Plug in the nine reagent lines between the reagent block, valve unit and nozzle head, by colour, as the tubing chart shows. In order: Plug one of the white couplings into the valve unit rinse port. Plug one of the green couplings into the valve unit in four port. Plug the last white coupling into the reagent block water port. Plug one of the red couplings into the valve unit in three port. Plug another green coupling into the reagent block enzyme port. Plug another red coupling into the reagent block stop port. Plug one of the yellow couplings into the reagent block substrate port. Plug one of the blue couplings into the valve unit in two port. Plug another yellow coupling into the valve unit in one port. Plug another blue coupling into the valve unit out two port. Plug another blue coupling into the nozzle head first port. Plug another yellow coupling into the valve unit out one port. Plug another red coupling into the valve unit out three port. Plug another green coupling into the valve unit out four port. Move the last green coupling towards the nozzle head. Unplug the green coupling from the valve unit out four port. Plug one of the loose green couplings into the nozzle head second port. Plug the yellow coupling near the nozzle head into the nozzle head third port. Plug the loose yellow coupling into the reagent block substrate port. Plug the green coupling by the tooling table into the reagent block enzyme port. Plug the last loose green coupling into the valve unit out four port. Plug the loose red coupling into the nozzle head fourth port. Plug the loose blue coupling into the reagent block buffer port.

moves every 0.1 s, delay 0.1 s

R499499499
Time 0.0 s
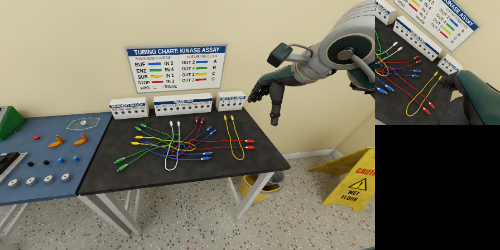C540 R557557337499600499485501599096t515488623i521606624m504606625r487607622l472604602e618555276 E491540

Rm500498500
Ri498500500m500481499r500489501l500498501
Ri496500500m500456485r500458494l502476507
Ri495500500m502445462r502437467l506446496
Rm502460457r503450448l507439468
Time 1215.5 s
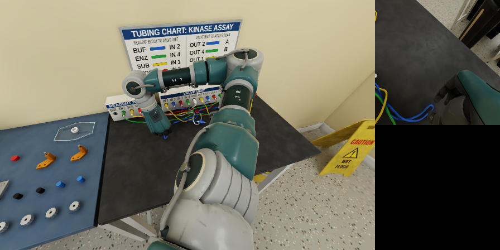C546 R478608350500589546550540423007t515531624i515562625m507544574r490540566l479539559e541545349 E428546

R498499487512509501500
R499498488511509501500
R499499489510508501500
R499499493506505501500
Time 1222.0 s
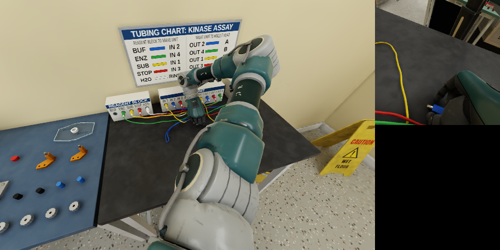C546 R521625378527596510512507401011t515528625i515564626m507544574r490540566l479539559e547537345 E428546

R493501499i499503500
R494501499
Rt498500500
hold
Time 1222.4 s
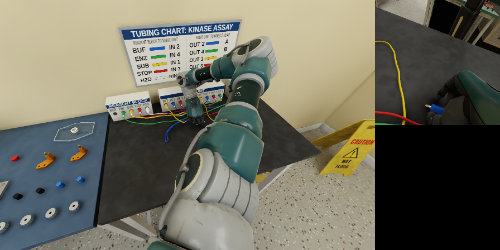C546 R520625378527596510512507401011t516528624i515565625m507544574r490540566l479539559e546538345 E428546

hold
Rt499503500i500499500
Rt499505500i500496500
hold
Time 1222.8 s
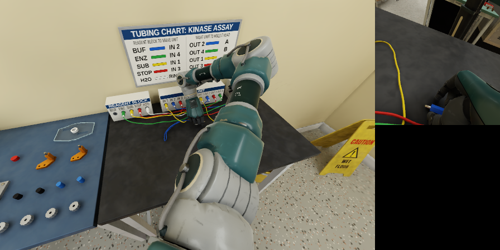C546 R520625378527596510512507401010t516530624i515565625m507544574r490540566l479539559e546538345 E428546

Rt499505500i500496500
R499500499t499504500i501496500
Rt499505500i501496500
Rt498500500i500497500
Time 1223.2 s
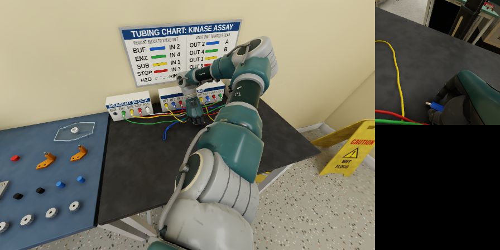C546 R520625378526596510512507401003t516534625i516560625m507544574r490540566l479539559e547538345 E428546

Rt500516495i502485495m500500499r500500499l500500499
Rt502531486i505471486m500500497r500500497l500500497
Rt504540479i508464479l501500497
Rt503531485i506471485m500500497r500500497
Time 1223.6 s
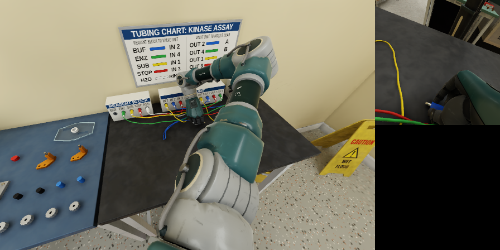C546 R520625378526596510512507401000t516536624i516558625m507544572r490540564l478539558e547538345 E428546

Rt502523491i504478491m500500497r500500497l501501498
Rt501520492i504481492m500500497l501500498
Rt501521492m500500497r500500497l500500498
Rt501519493i503482493m500500497l500500498
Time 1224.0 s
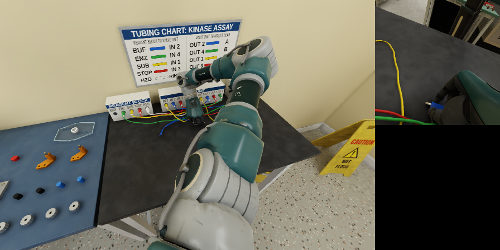C546 R520625378526596510512507401000t516536624i518558626m507544568r490540561l479540555e547538345 E428546

Rm500500497r500501497l500500498
Rt502521492i500480491m500500497l500501498
Rt503525490i503476490m500500497r500501498l500501498
Rt502519493i502482493m500501498r500501498
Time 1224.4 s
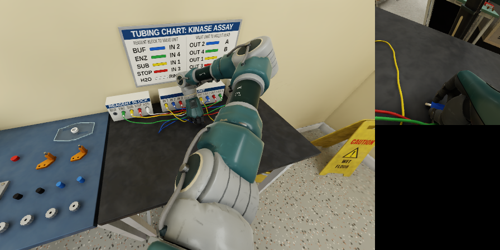C546 R520625378526596510512507401000t515536624i519558626m507544564r490541558l479540553e547538345 E428546

Rl500501499
Rt502523491i502478490r499501499l500501499
Rt502519493i500482492r499502499
Rt502520493i499481492
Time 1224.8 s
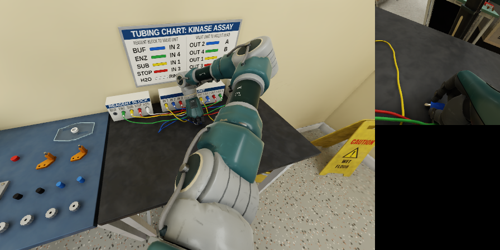C546 R520625378526596510512507401000t515537624i522558626m507545563r490542556l478542551e547538345 E428546

Rt503524490i499478490
Rt504528488i502474488
Rt505531485i503471485
Rt506535482i507467482
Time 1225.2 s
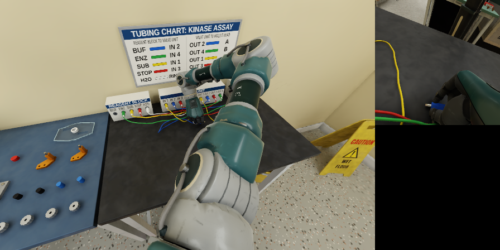C546 R520625378526596510512507401000t514536624i516558625m507545563r490543556l478542551e547538345 E428546

Rt506536481i507466481
R500500498500501500500t504529487i505473487m500500499
R501500498500503500500t505531485i506470484
R504499497500505500500t505529487i505472486
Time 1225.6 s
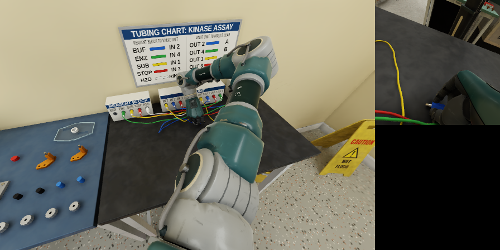C546 R520625378526596510511507401000t513537624i516558625m507545562r490543556l478542551e547538345 E428546

R505499496500506500500t505531486i505470485
R506499496500506500500t504523491i503478491r500501499
R505499497500505500500t504519493i503482493
R505498497500505500500
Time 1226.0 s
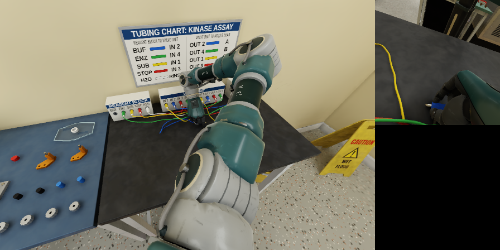C546 R522625377527596508502507400000t513537624i521557626m507545562r490543555l478542551e548536344 E428546

R505499496500505500500t504519493
R506499495500505500500e504500498
R505499495500505500500e504503499
R505499496500505500500e503501499
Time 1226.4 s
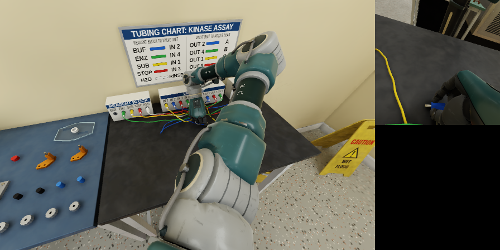C546 R524625375528596505495507400000t513536624i518558626m507545562r490544555l478542551e550535343 E428546

R505500496500505500500
R505500496500505500500
R505499496500505500500
R505499495500505500500
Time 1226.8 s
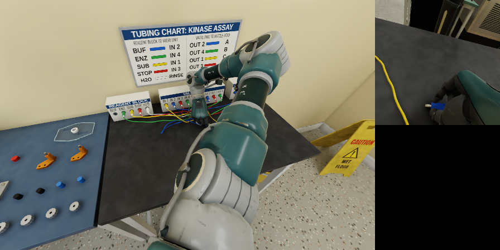C546 R526625374528596503487507401000t513536624i518558626m507545562r490544555l478542551e551534342 E428546

R505499495500505500500
R505499496500505500500
R506499496500505500500
R505500496500504500500
